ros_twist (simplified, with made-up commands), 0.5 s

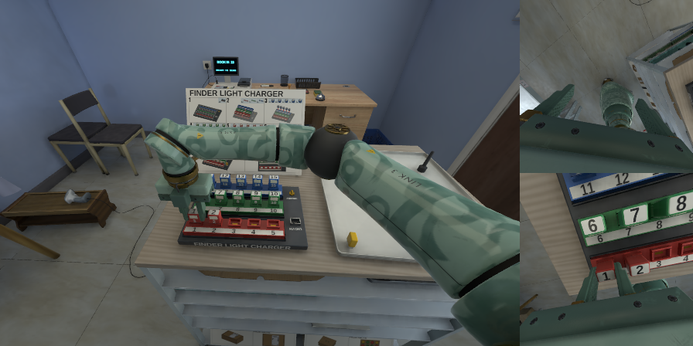R 534 4 71, 0 1 -100, -40 -91 -1, 29. L 380 377 231, -1 0 -100, 34 -94 0, 110. Base. Head -21 39. Camera 170 -31 469, 73 -28 -62, -36 -93 0

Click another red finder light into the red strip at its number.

right_twist: {linear: {x: 0.001, y: -0.001, z: -0.002}, angular: {x: 0.00, y: 0.00, z: 0.00}}
right_gripper: {position: 0.019}
left_twist: {linear: {x: 0.000, y: 0.000, z: 0.000}, angular: {x: 0.00, y: 0.00, z: 0.00}}
left_gripper: {position: 0.110}
cmd_vel: {linear: {x: 0.000, y: 0.000}, angular: {z: 0.000}}
head: {pan: 0.00, tilt: 0.00}
